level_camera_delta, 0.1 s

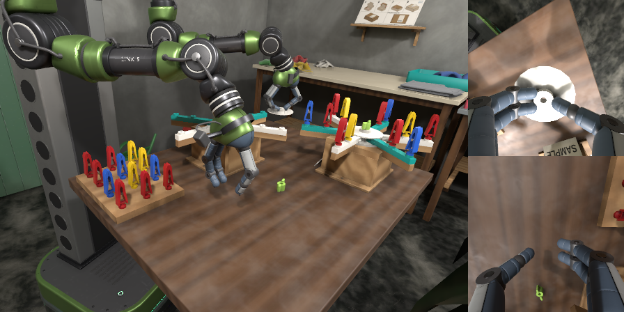R 5 296 507, 0 100 0, -78 0 63, 36, tips 0 -27 145, 12 26 147, -12 26 147. L 181 277 994, -3 100 -1, 97 3 24, 19, tips 0 16 128, 12 -20 131, -12 -19 130. Base. Camera 354, 2 42 91, 100 -5 0

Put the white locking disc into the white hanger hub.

R500500500500500500501t500500500i500500500m500500500 L460465451499494501485t500498499i500501499m500502499 B500500500
